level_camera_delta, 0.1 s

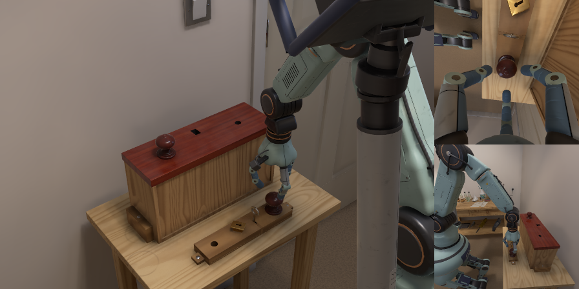R 139 844 1013, 0 100 0, -30 0 95, 57, tips 0 -37 146, 32 18 147, -32 18 147. Base. Camera 1673, -1 58 82, 100 1 0

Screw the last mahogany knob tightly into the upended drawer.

R500505500500500500501t500500500i501500500m499501500
